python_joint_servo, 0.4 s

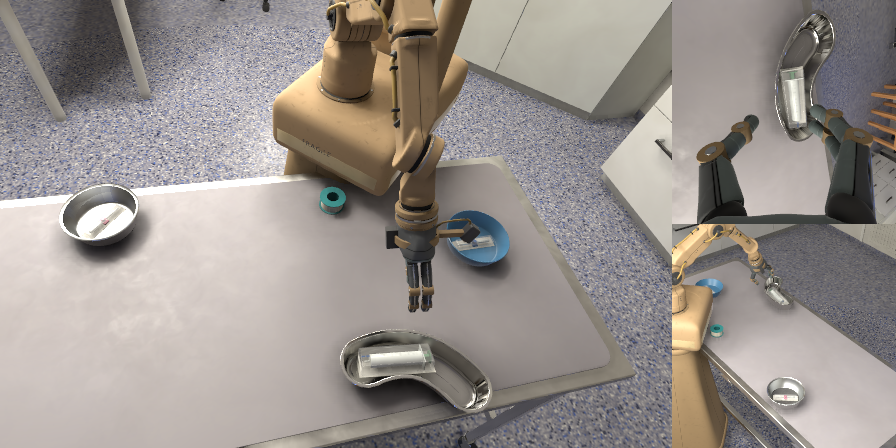R joints -43 47 86 8 25 -8, 382 331 945, 25 36 -90, 79 46 41, 52, tips 0 -33 122, 10 33 123, -10 33 123. Torso joints 500. Camera 749 339 1529, -55 -24 -80, -52 85 11
arm.servo_j([-0.751, 0.828, 1.501, 0.135, 0.435, -0.135])
arm.gripper.move(0.052)
arm.move_thumb(0.000, -0.033, 0.122)
arm.move_index(0.010, 0.033, 0.123)
arm.move_middle(-0.010, 0.033, 0.123)
torso.move(0.500)

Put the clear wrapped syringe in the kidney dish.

finish()
